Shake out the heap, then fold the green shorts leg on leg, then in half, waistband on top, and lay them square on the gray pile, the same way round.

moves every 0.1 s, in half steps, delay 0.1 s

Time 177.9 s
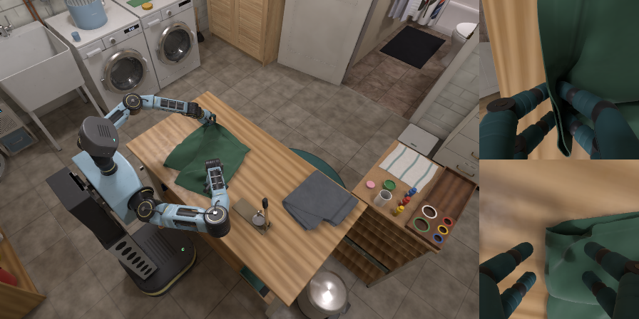C555 R470824431500600500413500549053t519465631i519534631m481534631r481465631e478750357 L457825552538584539441555440000t520503632i519488632m481493632r481508632e365753513

R499514498
R497514499
R497512499
R497512499
R497508499
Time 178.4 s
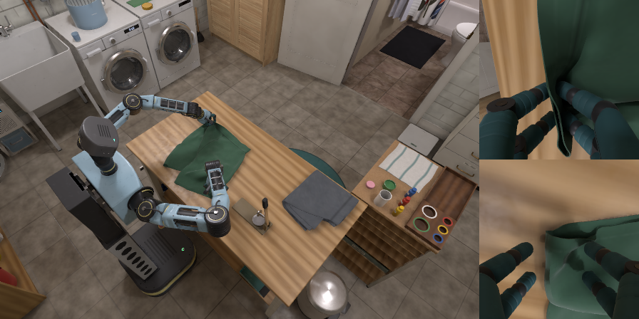C555 R470827431501600500413501549053t519465631i519534631m481534631r481465631e479751357 L457825552538584539441555440000t520503632i519488632m481493632r481508632e365753513

hold
hold
hold
Rt500505500i500495500m500495500r500505500
hold
Rt500505500i500495500m500495500r500505500
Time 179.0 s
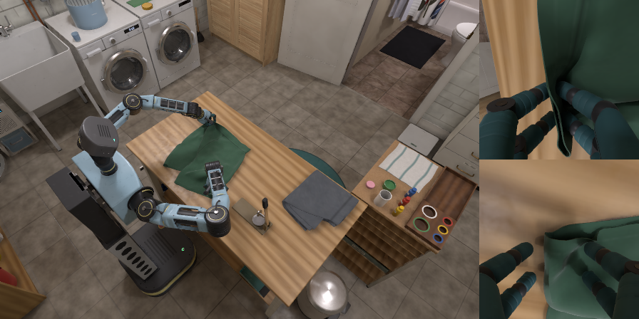C555 R470828431501600500413501549051t519466631i519533631m481534631r481466631e479751357 L457825552538584539441555440000t520503632i519488632m481493632r481508632e365753513

Rt500505500i500495500m500494500r500505500
Rt500505500i500495500m500494500r500505500
Rt500505500i500495500m500494500r500505500
Rt500505500i500494500m500494500r500505500
Rt500505500i500494500m500494500r500505500
